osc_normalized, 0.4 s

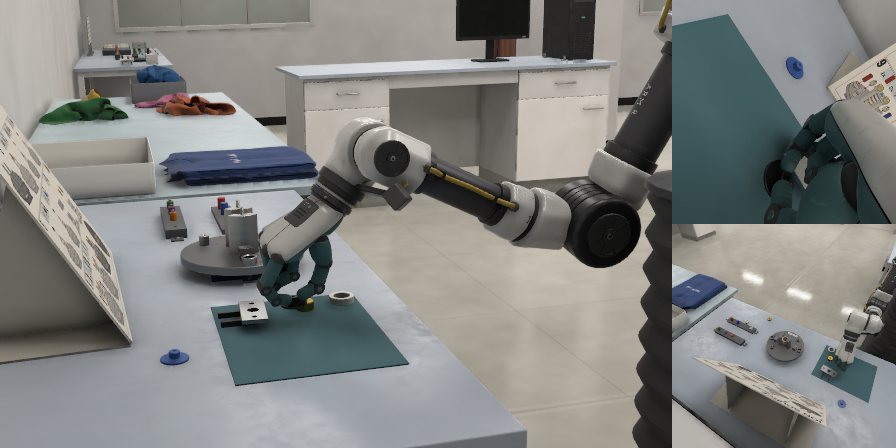R 554 -274 29, 5 -18 -98, 96 29 0, 2, tips 17 34 106, 18 58 108, 7 45 63, -10 42 56, -22 42 51. Base. Camera 746 770 407, -23 -94 -25, -97 24 -2

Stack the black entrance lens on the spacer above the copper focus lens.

[0.056, -0.533, 0.226, 0.000, 0.000, -0.142, 1.00, 0.000, 0.000, 0.000, 0.000, 0.000, 0.000, 0.000, 0.000, 0.000, 0.000, 0.000, 0.000, 0.000, 0.000, 0.000, 0.000, 0.000, 0.000]
